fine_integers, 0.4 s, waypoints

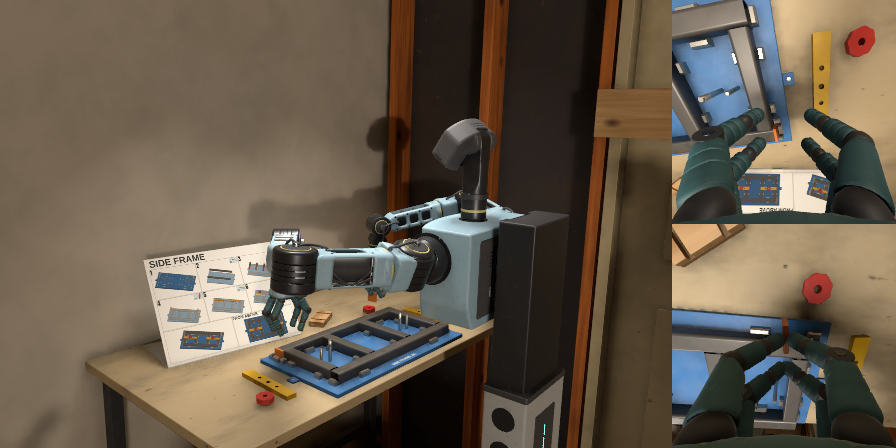R 472 -166 949, 0 0 -100, 7 -100 0, 0, tips 18 -6 130, 19 10 131, -19 6 130, -19 -4 130. L 396 300 984, 0 0 -100, 19 98 0, 41, tips 18 29 131, 19 -28 131, -19 -29 131, -19 28 131. Base. Camera -664 1289 1531, 66 -73 -19, -74 -67 1
47194,-16568,94897,31380,1085,-9,0,1842,-574,13011,1857,961,13086,-1857,562,12994,-1857,-385,13040,39564,30048,98366,3025,31250,-52,4077,1849,2855,13133,1857,-2842,13145,-1857,-2857,13147,-1857,2809,13129,0,0,0

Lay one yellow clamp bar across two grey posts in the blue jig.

47631,-16896,94623,31401,1093,-62,0,1843,1701,11558,1857,-2605,10590,-1857,-2556,10656,-1857,2827,10509,40005,29704,98276,3026,31286,-19,4067,1848,2805,13146,1857,-2852,13138,-1857,-2868,13140,-1857,2820,13122,-800,1021,-211
